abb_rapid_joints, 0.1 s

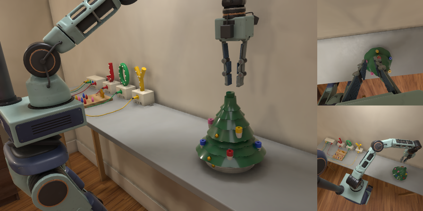R joints 13 53 -61 68 45 81 103, 466 -417 234, 1 -1 -100, 14 -99 1, 27. Torso joints 381. Base. Camera -198 -901 438, 57 75 -32, 78 -62 -8
MoveAbsJ [13.4,53.2,-60.9,68.2,45.2,81.4,103.4], vmax, fine, tool0;
g_MoveTo 26.5;
Set_torso [381.4];
Set_base [0.0,0.0,0.0];

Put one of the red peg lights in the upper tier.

MoveAbsJ [5.0,48.9,-61.3,79.2,42.6,76.3,96.0], vmax, fine, tool0;
Set_base [-0.1,0.0,0.0];
